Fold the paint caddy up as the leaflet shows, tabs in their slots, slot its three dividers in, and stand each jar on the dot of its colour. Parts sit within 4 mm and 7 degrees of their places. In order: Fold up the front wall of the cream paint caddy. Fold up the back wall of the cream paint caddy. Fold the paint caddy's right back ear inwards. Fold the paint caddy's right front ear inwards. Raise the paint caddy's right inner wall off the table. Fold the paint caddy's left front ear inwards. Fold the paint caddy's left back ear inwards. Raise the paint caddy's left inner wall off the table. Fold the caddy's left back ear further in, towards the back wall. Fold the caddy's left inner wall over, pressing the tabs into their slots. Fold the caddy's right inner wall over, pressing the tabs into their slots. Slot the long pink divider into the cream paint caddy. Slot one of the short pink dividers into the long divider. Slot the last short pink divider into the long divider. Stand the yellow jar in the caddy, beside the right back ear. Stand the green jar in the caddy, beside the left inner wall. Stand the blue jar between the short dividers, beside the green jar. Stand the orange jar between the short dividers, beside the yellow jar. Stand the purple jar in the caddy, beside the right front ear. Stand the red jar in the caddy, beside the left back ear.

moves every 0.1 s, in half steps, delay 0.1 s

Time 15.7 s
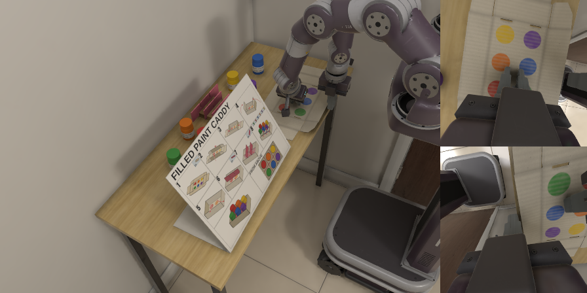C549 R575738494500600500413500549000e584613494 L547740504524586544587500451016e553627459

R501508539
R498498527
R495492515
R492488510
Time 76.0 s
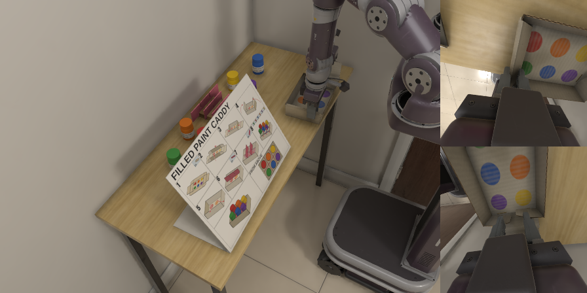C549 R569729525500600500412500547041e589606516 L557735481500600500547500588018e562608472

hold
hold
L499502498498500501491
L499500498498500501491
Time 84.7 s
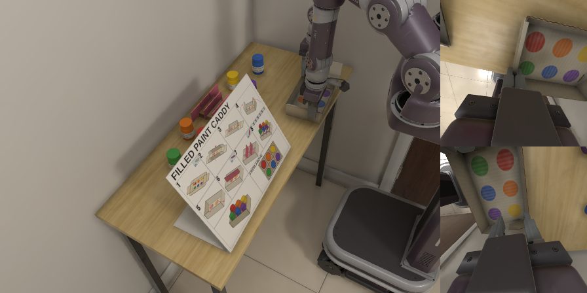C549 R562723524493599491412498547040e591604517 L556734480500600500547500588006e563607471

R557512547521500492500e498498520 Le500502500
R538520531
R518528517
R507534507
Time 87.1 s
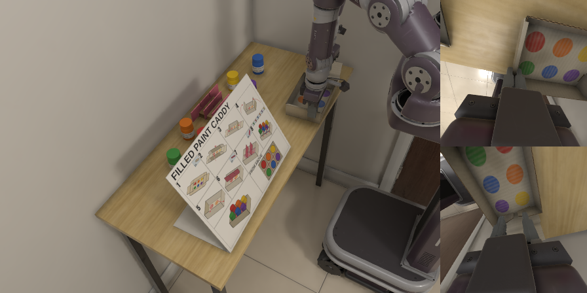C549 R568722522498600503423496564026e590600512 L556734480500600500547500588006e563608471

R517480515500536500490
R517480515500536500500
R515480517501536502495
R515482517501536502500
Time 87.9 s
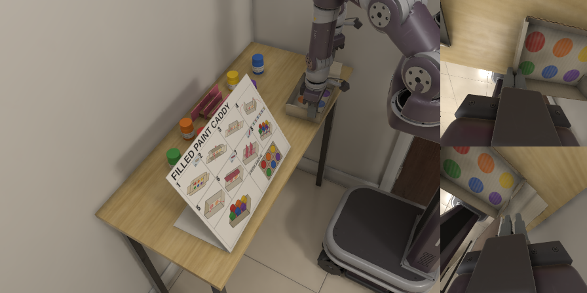C549 R575716530498600504468496595011e597593517 L556734480500600500547501588006e563608471

R521496522499536503497
R520496521501534502500
R522496520500536500500
R522498520500536500500
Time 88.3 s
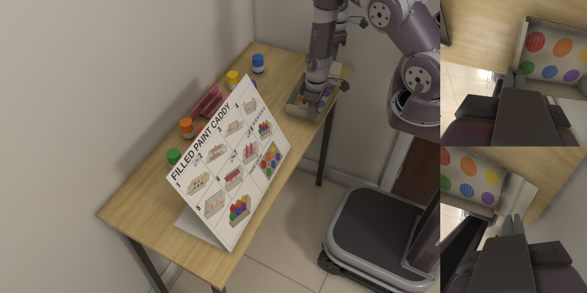C549 R580715535498600503495497600005e600593520 L556734480500600499547501588006e563608471

R523498521500536500500
R523496521500536500500
R522496520501536502495
R522496520501536502500
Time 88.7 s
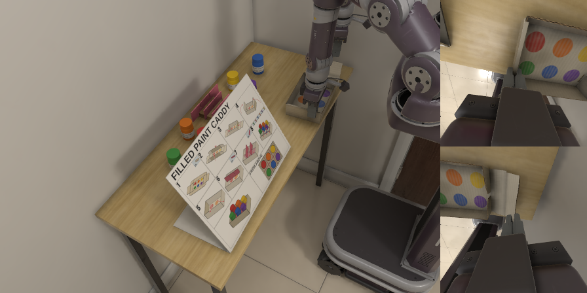C549 R585715540498600503523497597005e604592524 L556734480500600499547501588006e563608471

R522502520500534500500
R518532517500528500500
R512562516500520500500
R506568510500510500500
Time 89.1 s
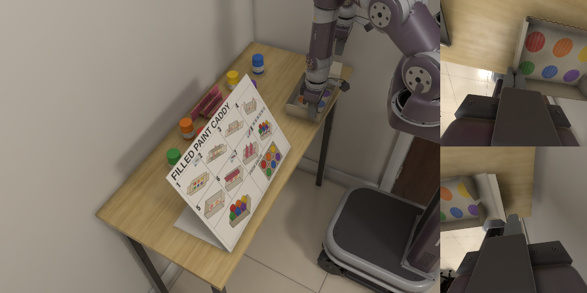C549 R589722545499600503546498589000e605598530 L557734480500600500547501588006e563608471

R502558503
R502532499
hold
R501498497
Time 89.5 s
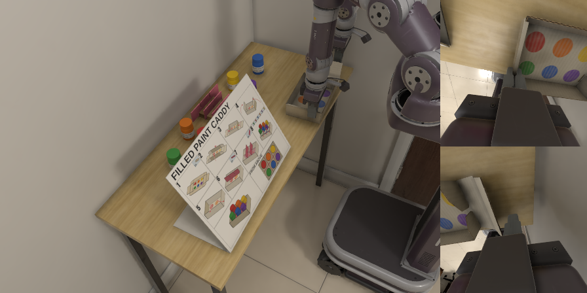C549 R589730546499600503547498588000e603605532 L557734480500600499547501588006e563608471

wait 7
R501498497
hold
hold
R493486481497500499500
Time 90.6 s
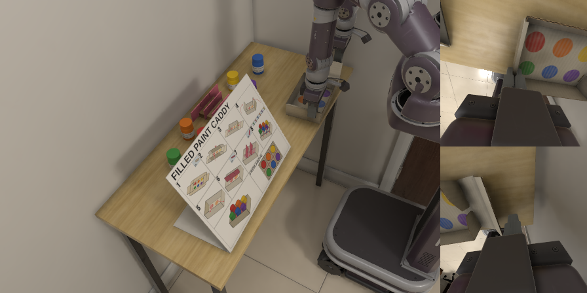C549 R589730546498600503547498588000e603605532 L557734480500600499547501588006e563608471

R485474465493500497500
R482474460
R482480460
R480478456
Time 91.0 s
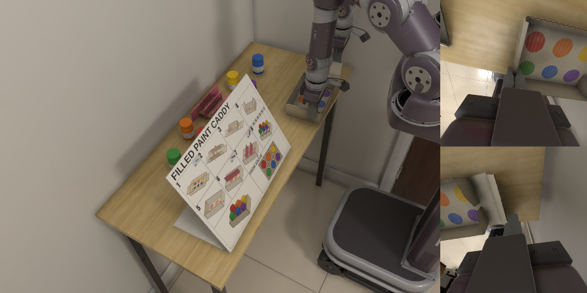C549 R586726540500600500547500588000e601602529 L557734480500600499547501588006e563608471

R479474454500498500512
R479478459
R482484464500500500512
R485492469
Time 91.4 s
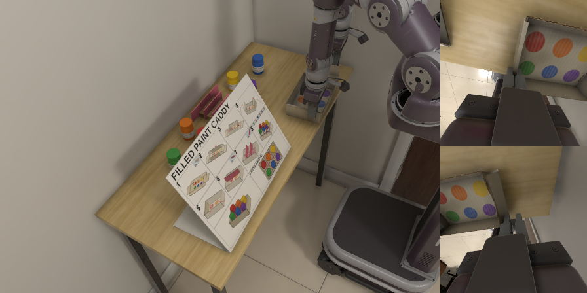C549 R582722531500600501546499589012e598598521 L557734480500600499547501588006e563608471

R487500472498500501512
R490508476
R492514479500500500509
R491522482
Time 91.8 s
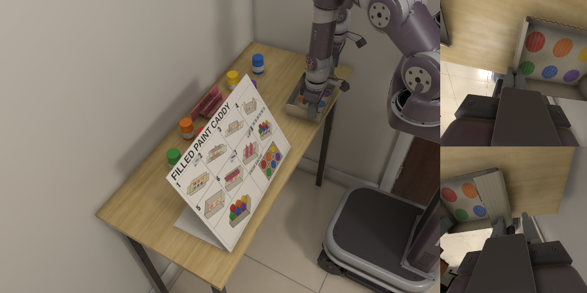C549 R579722525500600500546500589036e596598516 L557734480500600499547500588006e563608471

R492526484
R496524486
R498522489500500500495
R499522491
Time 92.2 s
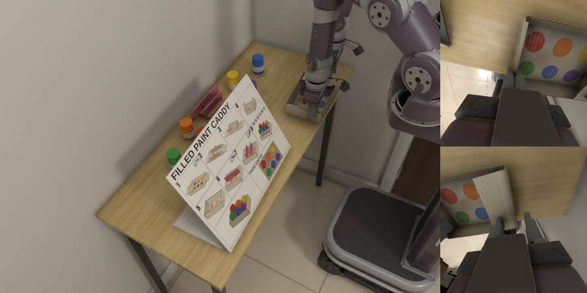C549 R577727522500600500546500589045e593602515 L557734480500600499547501588006e563608471

R499520494500500500487
R501518497
R502516499500500500492
R504510502
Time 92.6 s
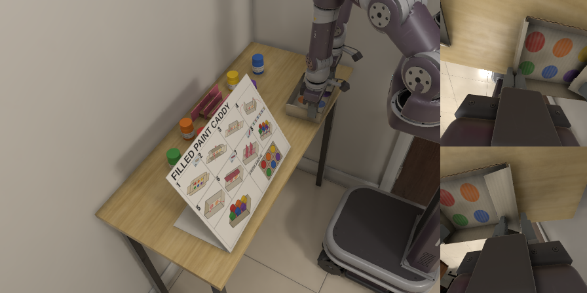C549 R576731521500600500547500588031e591607514 L557734480500600500547500588006e563608471

R503506505500500500493e492506510 Le502502499
R503504505
R503504505
R504502502
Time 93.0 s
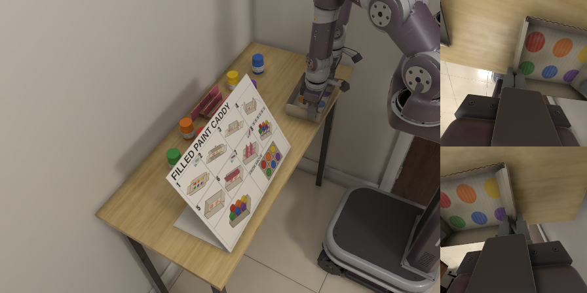C549 R577733522500600500547500588016e589608516 L557734480500600500547500588006e563608471

R503500501
hold
hold
R503500501500500500484
hold
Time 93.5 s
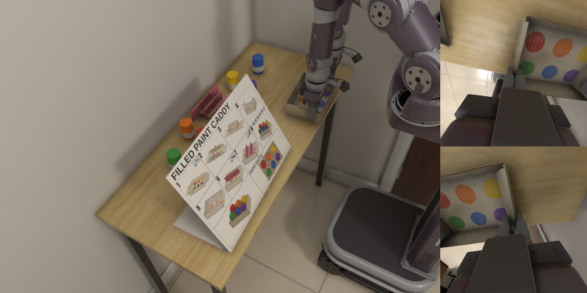C549 R577733522500600500547500588016e590608516 L557735480500600500547500588006e563608471

hold
hold
R504498502 L501498497500500500514
hold
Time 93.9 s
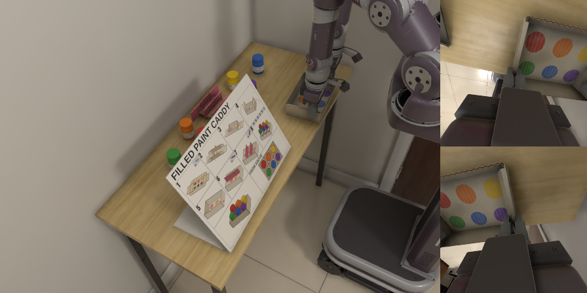C549 R577733522499600499547501588012e590608517 L557735480500600500547500588008e563608471

R502498503 L500484500
L500460500
R503498501 L500446504500504500500
L500448512504512500500
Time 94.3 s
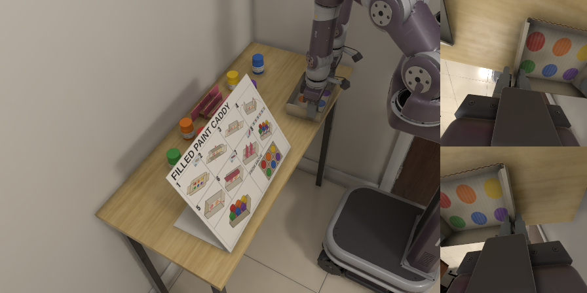C549 R577733523500600499547501589012e590608517 L556731480500600500547500588020e564604470

L498464520506522499505
L496484528508532497500
L495496534510536496507
L493498535510536496500
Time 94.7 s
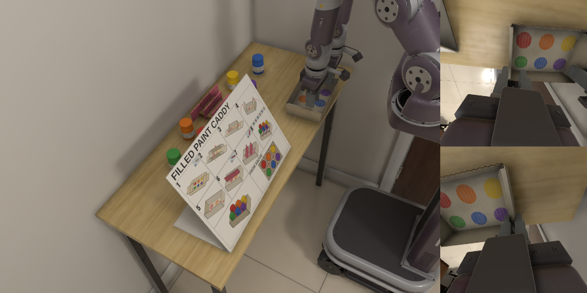C549 R577733523500600499547501588011e590608517 L556723484501600504560497580025e565598467

L494498532510538496503
L495500534511538498500
L495500534511536498503
L494498532509536499500
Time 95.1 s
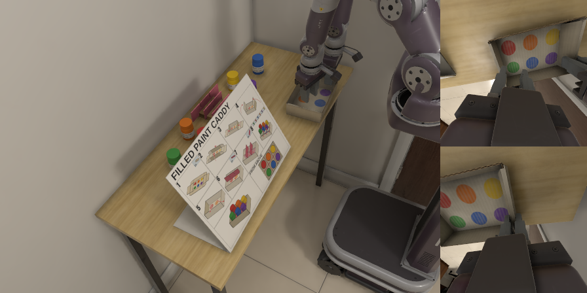C549 R577733523500600499547501588011e590608517 L554723492505599510579490560032e565600466

L494498532509536499503
L495498534512536500500
L495498534513536501503
L494498532514536503500
